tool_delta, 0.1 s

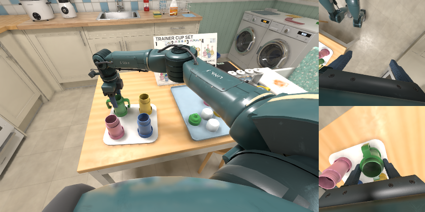R -206 428 467, 1 100 0, 3 0 100, 63. L -429 152 -73, 0 100 0, -85 0 -53, 110. Base. Head -32 45. Camera 524, 0 71 71, 100 0 0

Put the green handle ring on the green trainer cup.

R500500505500500500490 L500500500 B500500500
